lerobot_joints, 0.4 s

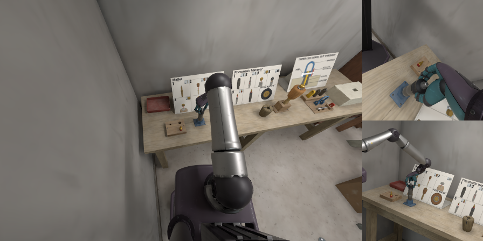R joints -2 75 -21 56 -131 -84 32, 594 11 164, 0 0 -100, -50 87 0, 34, tips 15 20 124, 24 68 125, 6 68 125, -10 42 56, -22 41 51. Torso joints 854. Camera 13 154 946, 53 0 -85, 1 -100 0
{"j1.pos": -2.5, "j2.pos": 74.7, "j3.pos": -21.3, "j4.pos": 56.0, "j5.pos": -131.1, "j6.pos": -83.6, "j7.pos": 31.6, "grip.pos": 35, "thumb_x.pos": 14.6, "thumb_y.pos": 19.7, "thumb_z.pos": 124.3, "index_x.pos": 23.8, "index_y.pos": 68.3, "index_z.pos": 125.5, "middle_x.pos": 5.9, "middle_y.pos": 68.0, "middle_z.pos": 125.0, "ring_x.pos": -9.7, "ring_y.pos": 42.5, "ring_z.pos": 56.0, "little_x.pos": -21.7, "little_y.pos": 41.3, "little_z.pos": 50.8, "t1.pos": 854.4}

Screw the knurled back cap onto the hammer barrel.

{"j1.pos": -1.7, "j2.pos": 62.1, "j3.pos": -18.3, "j4.pos": 86.1, "j5.pos": -100.6, "j6.pos": -50.2, "j7.pos": 49.9, "grip.pos": 20, "thumb_x.pos": 16.5, "thumb_y.pos": 44.0, "thumb_z.pos": 118.3, "index_x.pos": 22.0, "index_y.pos": 55.6, "index_z.pos": 122.2, "middle_x.pos": 5.7, "middle_y.pos": 56.2, "middle_z.pos": 121.0, "ring_x.pos": -9.8, "ring_y.pos": 42.7, "ring_z.pos": 55.9, "little_x.pos": -20.9, "little_y.pos": 40.5, "little_z.pos": 51.5, "t1.pos": 854.1}
